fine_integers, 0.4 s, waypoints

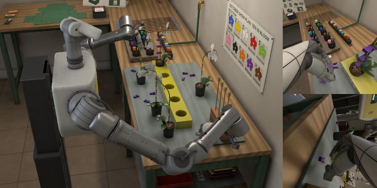R 637 -48 43, 15 69 -71, -98 21 0, 15, tips 16 29 122, 18 72 123, 7 47 81, -11 43 72. L 441 681 184, 38 -19 -90, -11 -98 16, 0, tips 18 -40 122, 19 -63 123, 7 -48 68, -11 -47 60. Base. Camera 125 -1339 1163, 12 83 -54, 99 -16 -2
63709,-4757,4265,-15457,19134,6408,1459,1608,2878,12240,1784,7229,12340,675,4684,8054,-1067,4339,7163,44105,68105,18383,28976,-1047,5957,0,1801,-4019,12164,1931,-6337,12310,707,-4831,6764,-1069,-4696,6008,0,0,0

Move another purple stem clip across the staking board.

63710,-4757,4223,-15458,19135,6406,1457,1580,2905,12230,1708,7268,12380,704,4682,8052,-1064,4339,7149,44254,66619,6713,30174,-480,7318,0,2095,-6590,10829,2354,-4026,10904,708,-4809,6826,-1066,-4625,6042,-18,20,-1
